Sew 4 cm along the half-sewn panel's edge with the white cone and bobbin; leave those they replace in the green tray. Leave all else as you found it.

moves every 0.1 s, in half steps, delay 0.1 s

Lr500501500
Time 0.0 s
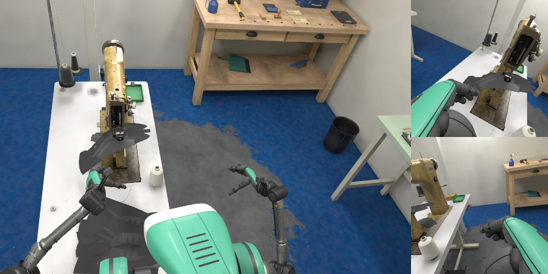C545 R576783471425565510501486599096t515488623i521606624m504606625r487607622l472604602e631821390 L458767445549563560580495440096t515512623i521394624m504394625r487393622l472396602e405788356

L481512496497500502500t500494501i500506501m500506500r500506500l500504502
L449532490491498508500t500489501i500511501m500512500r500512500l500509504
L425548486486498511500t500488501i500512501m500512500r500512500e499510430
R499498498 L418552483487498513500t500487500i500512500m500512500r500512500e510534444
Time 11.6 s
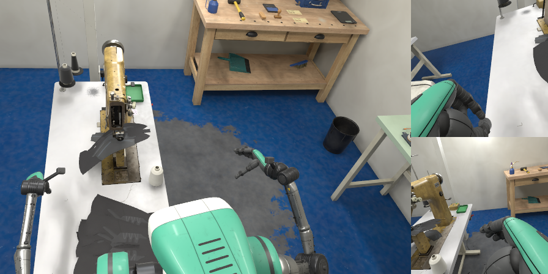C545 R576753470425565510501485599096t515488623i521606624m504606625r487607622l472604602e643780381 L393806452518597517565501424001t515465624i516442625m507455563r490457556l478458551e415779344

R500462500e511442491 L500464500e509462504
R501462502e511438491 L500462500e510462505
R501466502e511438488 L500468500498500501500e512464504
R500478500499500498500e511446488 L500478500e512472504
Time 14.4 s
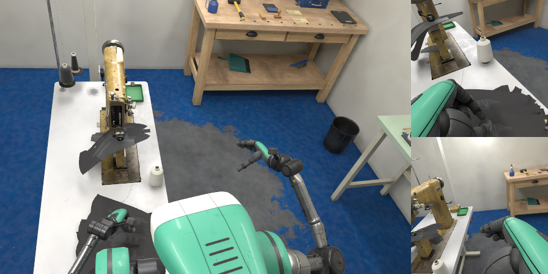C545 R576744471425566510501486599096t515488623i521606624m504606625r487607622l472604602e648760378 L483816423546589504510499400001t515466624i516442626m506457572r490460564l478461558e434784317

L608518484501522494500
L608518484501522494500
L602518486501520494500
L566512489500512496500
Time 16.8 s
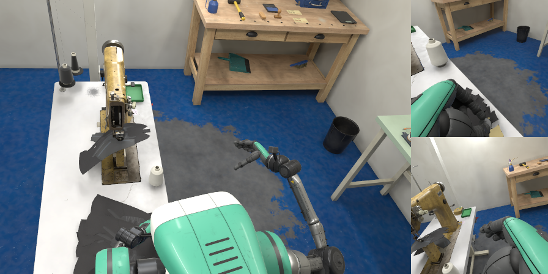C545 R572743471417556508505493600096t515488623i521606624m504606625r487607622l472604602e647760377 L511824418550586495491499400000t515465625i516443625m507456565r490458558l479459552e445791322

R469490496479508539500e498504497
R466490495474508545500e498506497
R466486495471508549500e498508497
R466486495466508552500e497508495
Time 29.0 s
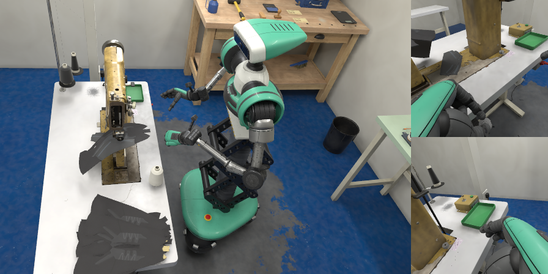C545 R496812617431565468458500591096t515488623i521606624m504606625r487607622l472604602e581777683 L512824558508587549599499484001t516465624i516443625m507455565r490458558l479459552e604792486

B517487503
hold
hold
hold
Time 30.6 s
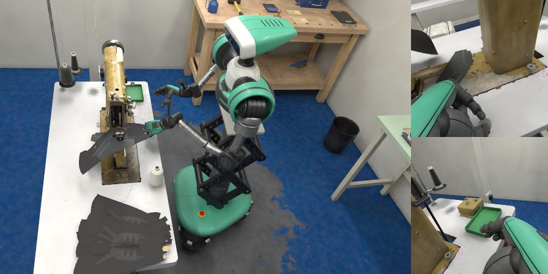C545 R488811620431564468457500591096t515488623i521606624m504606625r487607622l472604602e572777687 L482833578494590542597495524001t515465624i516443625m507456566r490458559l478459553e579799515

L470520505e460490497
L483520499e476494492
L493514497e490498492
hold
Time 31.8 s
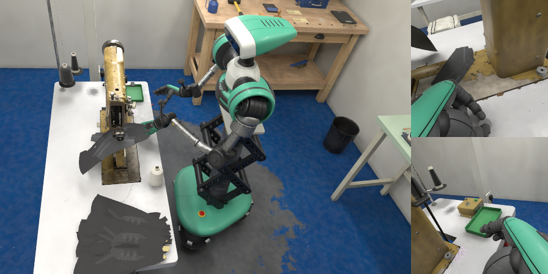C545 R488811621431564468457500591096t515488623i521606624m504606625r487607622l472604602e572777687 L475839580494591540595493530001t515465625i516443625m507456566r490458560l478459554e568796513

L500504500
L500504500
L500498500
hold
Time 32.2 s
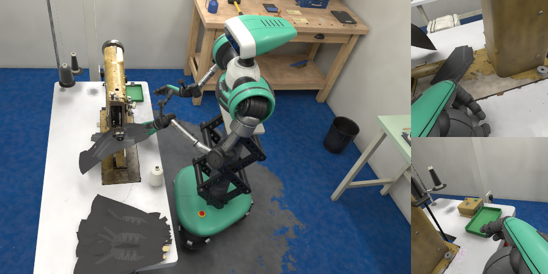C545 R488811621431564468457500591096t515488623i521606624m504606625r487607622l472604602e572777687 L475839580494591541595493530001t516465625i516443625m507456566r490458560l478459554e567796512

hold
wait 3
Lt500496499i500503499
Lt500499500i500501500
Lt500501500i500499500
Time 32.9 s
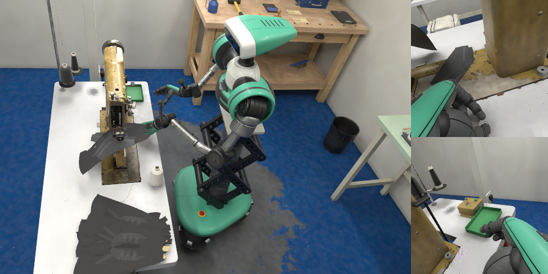C545 R488811621431564468457500591096t515488623i521606624m504606625r487607622l472604602e572777687 L475839580494591541595493530001t515465625i516443625m507456566r490458560l478459554e567796512

Lt500502500i500498500
Li500498500
Lt500503500i499497500
Lt500507500i499492500m500500502r500500502l500501502
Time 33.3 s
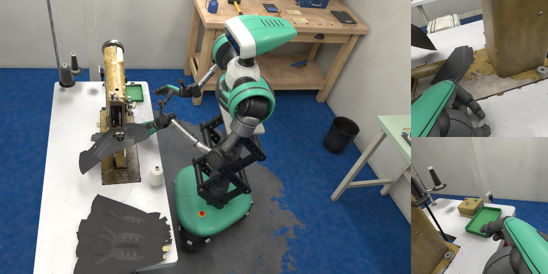C545 R488811621431564468457500591096t515488623i521606624m504606625r487607622l472604602e572777687 L475839580494591541595493530004t515467625i516441625m507455566r490458560l478459554e567796512

Lt500509500i499490500l501502503
Ll501501504
Lm500500502r500500502l501501503
Li500498500l500500502
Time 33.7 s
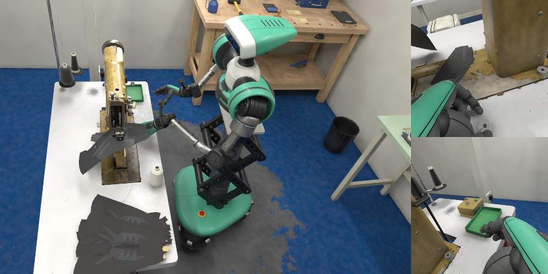C545 R488811621431564468457500591096t515488623i521606624m504606625r487607622l472604602e572777687 L475839580494591541595493530017t515476625i515432625m507455568r490458562l479461558e567796512

Lm499500502r500500502
Lm499500502l500500501
Lm500500502r500500502
L502498499m500500502r500501501
L502494499m500500502
L503488501m500500502r500501501
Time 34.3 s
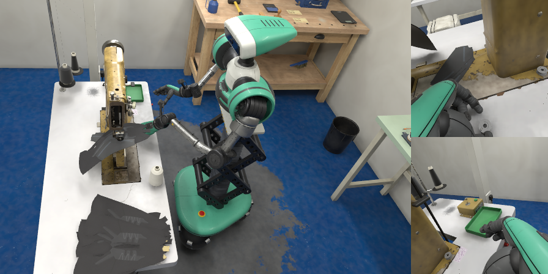C545 R488811621431564468457500591096t515488623i521606624m504606625r487607622l472604602e572777687 L475839580494591541595493530019t515476625i515430625m506456572r490459565l479461560e567796512

L507476500
L518466498499500503500
L540460489505504511500m500501501
L562462478510510520500
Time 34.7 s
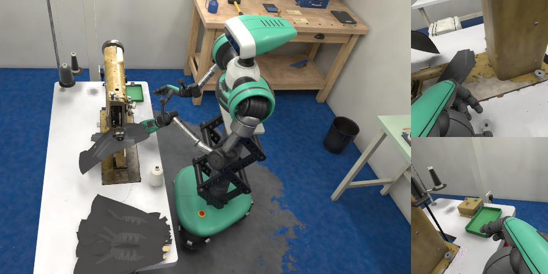C545 R487811621431564468457500590096t515488623i521606624m504606625r487607622l472604602e572777687 L478834579492591541595494530019t515477625i515430625m506456573r490459566l479461560e568796511

L578464470513512528500
L586464467515514531500
L588464466515514531500e603468416
L580466469513514528500
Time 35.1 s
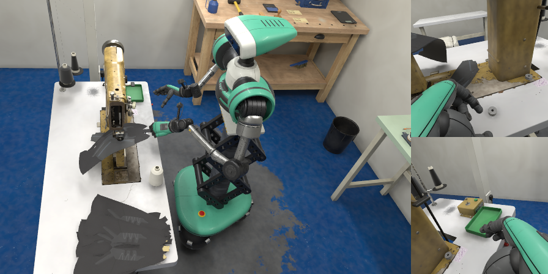C545 R488811620431564468457500590096t515488623i521606624m504606625r487607622l472604602e572777687 L493826573480584550597510522018t515477625i515430625m506457574r490459566l479461560e585795498

L550480483509510518500
hold
hold
L498500501
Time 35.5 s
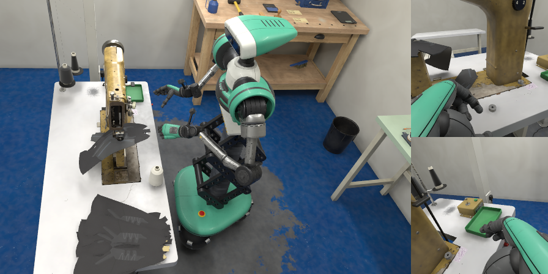C545 R488811621431564468457500590096t515488623i521606624m504606625r487607622l472604602e572777687 L501822570474579556596519518018t515477625i515430625m506457574r490459566l479461560e598789487

hold
Lt500504501i500494501m500500505r500501502
Lt500515502i500482502m499496522r499502516l501502506
Lt500527500i503473500m497473543r497486543l500498528
Lt500530497i504475498m496450543r497457553l496473547
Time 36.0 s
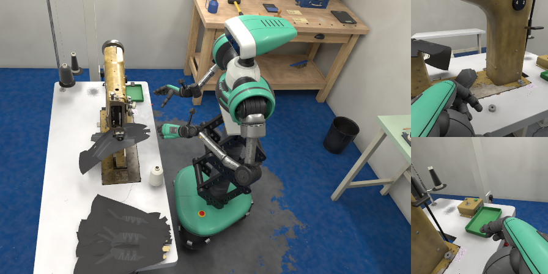C545 R488811621431564468457500590096t515488623i521606624m504606625r487607622l472604602e572777687 L501822570474579556596519518026t515481626i515423627m506457582r490461570l479462561e598789487

Lt500522497i506481497m499442528r498432537l493443539
Lm501465509r500452514l492441516
Li502496499m501482500r501477500l497464497
Lm500494499r500491498l499484493
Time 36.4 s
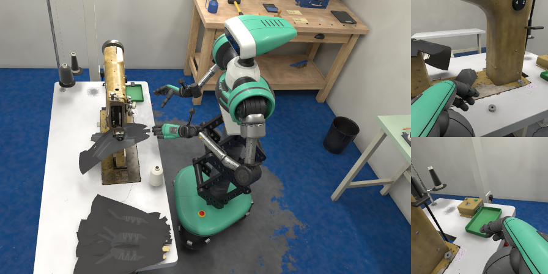C545 R488811621431564468457500591096t515488623i521606624m504606625r487607622l472604602e572777687 L501822570474579556596519518096t515511623i521395624m504400626r487402623l473413610e597789487

Ll500492496
Rt500501501i500499501m500498500r500498500l500499501 L502498499t500493501i500505501m500502500r500500499l500499500
R495492489500494500500t500507501i500493501m500493500r500493500l500495503 L512486478500504512500t500488501i500511501m500509500r500509500l500506503
R490484476502486499500t500511501i500488501m500488500r500488500l500492504 L526472451499508524500t500484501i500515501m500512500r500512500
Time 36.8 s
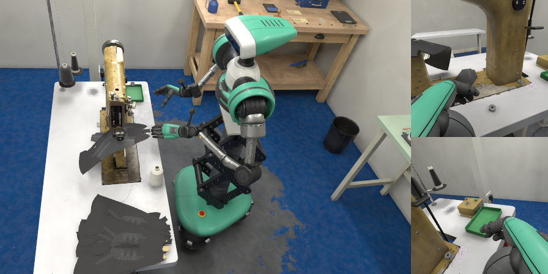C545 R488811621431564468457500591096t515488623i521605624m504606625r487606622l472604602e572777687 L501822570474579556596519518096t515511623i521396625m504395625r488395622l472397603e598789487

R484476467501482497500t500515501i500486501m500488500r500488500l500492504 L534462434498512534500t500486500i500512500m500512500r500512500l500507503
R482476464501480497500t500513500i500488500m500488500r500488500l501492504 L537458432499514536500t500487500i500511500m500512500r500512500l501506503
R482476464501480497500t500512500i500489500m500488500r500488500l501493503 L537458434499516536500t500487500i500512500m500512500r500512500l501509503
R485478465502482499500t500513500i500489500m500488500r500488500l501490502 L535460435499516536500t500486500i500512500m500512500r500512500l500513502
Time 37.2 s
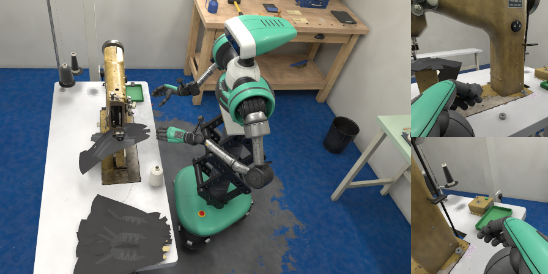C545 R485808615436566461448500585072t515504624i521590626m504592625r488592622l472595607e568778687 L506815558462573557592539511067t515493624i521412625m504410625r488410622l472406607e610780478

R486478462502482499500t500514500i500489500m500488500r500488500l500488501 L534460434500516538500t500489500i500512500m500512500r500512500l500514501
R488478458501480497500t500511500i500488500m500488500r500488500l499489500 L535462431500514538500t500498500i500505500m500511500r500506500l500511500
R488476451502480496500t500509500i500488500m500488500r500488500l499489500e469510484 L528462428497514537500t500499500i500504500m500505500r500505500l500503500
R490476447503480498500t500509500i500487500m500488500r500488500l500489500e466514476 L519464424496514535500t500502500i500501500m501500500r500503500l500504500
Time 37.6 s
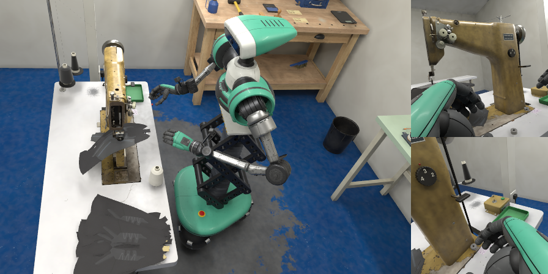C545 R482803606442567453437500577042t515519624i521576626m504577625r488577622l473580609e564779685 L512806545452562562580561501039t515480624i521426626m504425625r488424622l473422609e628772481

R490478443503480498500t500509500i500489500m500488500r500488500l500488500e468518471 L505462417495512536500t500496500i500504500m500499500r500503500
R492480442501480497500t500510500i500493500m500495500r500495500l500489500e471520469 L493462410495510536500t500498500i500501500m500502500e501518521
R492478442502480499500t500503500m500495500r500496500l500495500e470518467 L485460408495510536500t500497500i500502500m500502500
R492480442502480499500t500504500r500498500l500497500e467516466 L480460408493512538500t500499500i500499500m500501500
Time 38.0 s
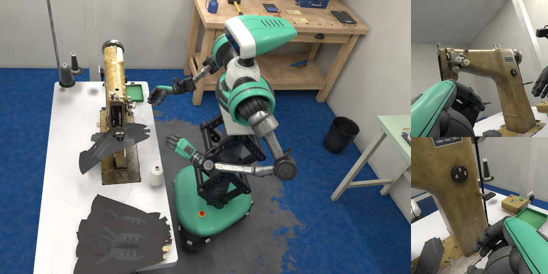C545 R480799595451569447426500568018t515529625i521562626m504563626r488563622l472566609e557783679 L513798529443551565562578492036t515479624i521429626m504426625r488427622l472426609e633771486

R490478443502480499500t500504499i500496499m500497500e464512466 L476462409493512538500m500501500
R488478444502482496500t500501500i500499500m500499500e463510464 L470468410495510536500
R486474447502482499500t500501500 L457478416497510533500
R485474450502484499500 L443488420501510528500
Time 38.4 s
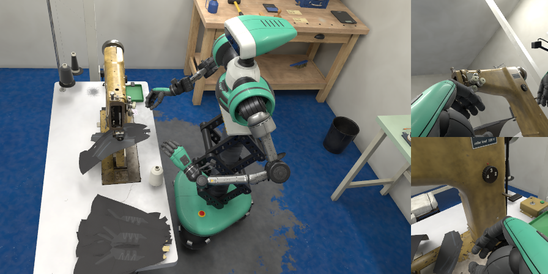C545 R478795583459570442418500557011t515533624i521559625m504560626r488561622l472563609e550786672 L508790510437538568539591485035t515478624i521428626m504428625r488428622l472426609e624777485

R483476454500484500500i500501500 L427500425503512524500
R480476456500486500500 L416508430506512520500
R478476457500486500500 L410514439504510518500
R478474457500486500500 L406518448504510518500
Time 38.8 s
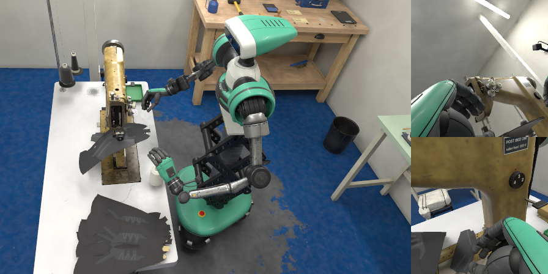C545 R475790573466571438412500548012t515533624i521560626m504560626r488561622l472563609e543787665 L494789496438525574520597485035t515478624i521428626m504428625r488428622l472426609e602783480

R479472459500486500500 L402518472503506512500
R477472460500486500500e463490471 L398520495
R477472460498486501500e463488471 L398524514
R477474460498488501500e466490472 L399526523
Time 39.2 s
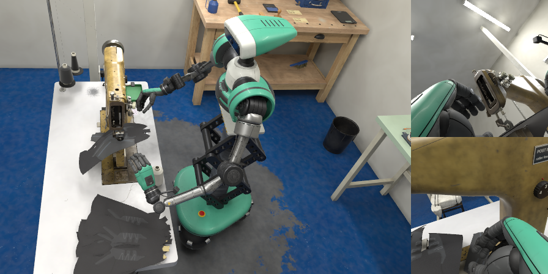C545 R470785564473571435408500539012t515533624i521560626m504560626r488561622l472563609e536786658 L474793490440516578510599487035t515478624i521428626m504428625r488428622l472426609e572783481

R485482472500492500500 L429518519
L468506509
hold
hold
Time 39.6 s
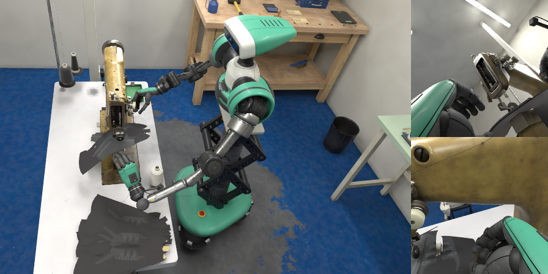C545 R467781558477571434406500533012t515533624i521560626m504560626r488561622l472563609e531785654 L460797494440517578511599487035t515478624i521428626m504428625r488428622l472426609e554779486

hold
hold
hold
R498500501
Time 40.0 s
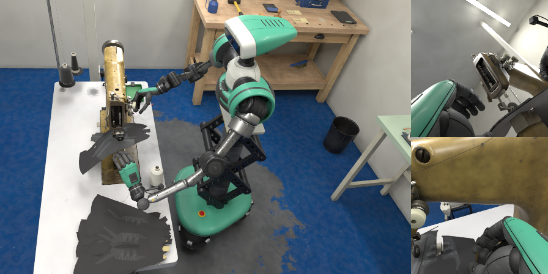C545 R467781558476571434406500533012t515533624i521560626m504560626r488561622l472563609e531785654 L460796494439517578511599487035t515478624i521428626m504428625r488428622l472426609e555779486

hold
hold
R500500500 L500500500
hold
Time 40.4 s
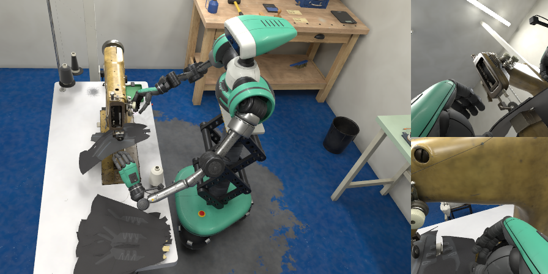C545 R467781558476571434406500533012t515533624i521560626m504560626r488561622l472563609e531785654 L460796494439517578511599487035t515478624i521428626m504428625r488428622l472426609e555779486

Rt502501500i500503500
Rt522510498i501517502m500511503r500503501
Rt543527487i503552495m499538505r498521504l497508500
Rt547543472i504565483m500567495r496550499l492525498
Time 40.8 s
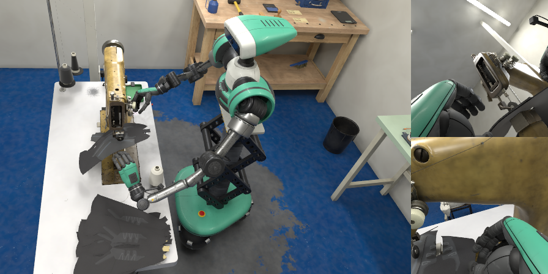C545 R467781558476571434406500533014t521535625i521565626m504562626r488561622l472563609e531785654 L460797494439517578511599487035t515478624i521428626m504428625r488428622l472426609e555779486

Rt527553459i504560471m500573480r496566485l487545487
Rt498548460i503535476m501549477r497557476l490545480
Rt489529476m501523483l496530483
Rt491511491i501503497l499512491
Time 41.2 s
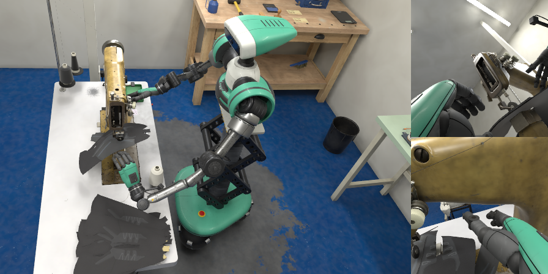C545 R467781558476571434406500533034t568591585i526638603m504641614r483628612l460606600e531785654 L460797494439517578511599487035t515478624i521428626m504428625r488428622l472426609e555779486

Rt498498504i501494505m500487509r500498502
Rt495490512i502488511m500431517r502463518l501485509
Rt487483516i502476518m501397485r506413504l511442511
Rt478482514i502479515m501415448r507405460l518421480
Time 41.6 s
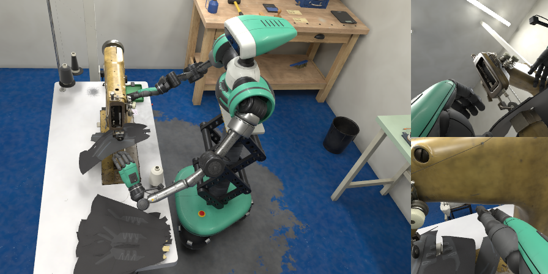C545 R467781558476571434406500533017t557598581i528636604m504625621r483630610l459615593e531785654 L460797494439517578511599487035t515478624i521428626m504428625r488428622l472426609e555779486

Rt479488507m501460441r505437441l515440457
Rt488492503i500490505r502482456l510476457
Rt496498498
Rt500497501m500500497r500501494
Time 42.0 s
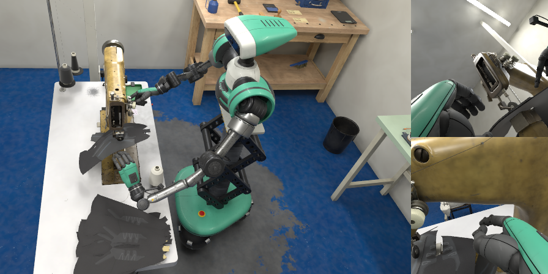C545 R467781558476571434406500533000t533581594i529614620m505540567r490536566l477537563e531785654 L460797494439517578511599487035t515478624i521428626m504428625r488428622l472426609e555779486

R500502496497496502500r500501495l500501496 L498500504
R497506483488486507500t500498501r500501496 L490500514
R494512471480478513500t500499500l500500498 L483500525
R491512468475476516500l500500499 L480500529
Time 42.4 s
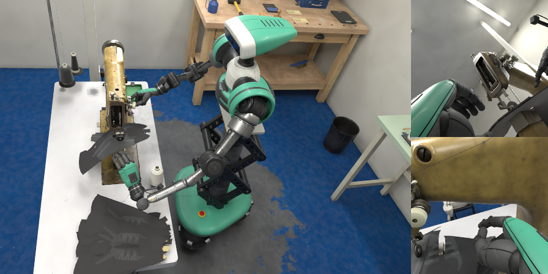C545 R467781557478568430404499529000t533579595i529610622m505540564r490537559l478537556e532785655 L459797495439517578511599487035t515478624i521428626m504428625r488428622l472426609e554779486

R490512466475476516500 L480502529
R492512465475476516500t499500500 L481502526
R492514465475474516500 L479502527
R492514465475474516500 L479502527
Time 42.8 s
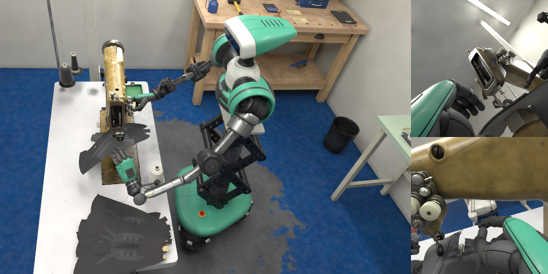C545 R465783549484553417401491514000t533578594i529610622m505540564r490537559l478537555e535786658 L455797501439517578511599487035t515478624i521428626m504428625r488428622l472426609e552779489

R490514466475476516500 L479502527
R490514466475476516500 L479502527
R485512469475474516500 L483500522
R479512473476474515500 L491500513
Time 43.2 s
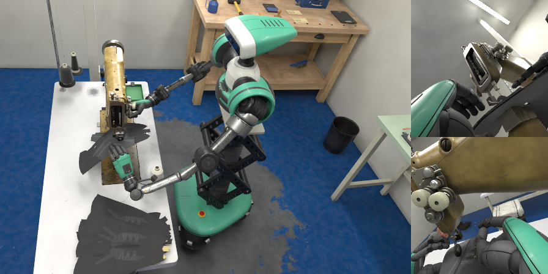C545 R463786542494537407402481499000t532578594i529610622m505540564r490537559l478537555e535786658 L451798507440517578511599487035t515478624i521428626m504428625r488428622l472426609e548778492

R472512478476474515500
R467512481479472516500 L500500500
R462510484479472516500
R460510485479472516500
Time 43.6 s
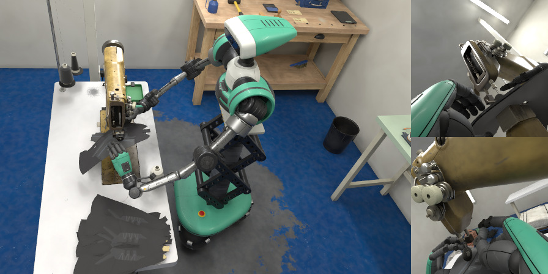C545 R458788536508522403406469485000t532578594i529610622m505540564r490537559l478537555e525779655 L450798508439517578511599487035t515478624i521428626m504428625r488428622l472426609e547778493

R468510487482476513500
R481504493491486508500
hold
hold
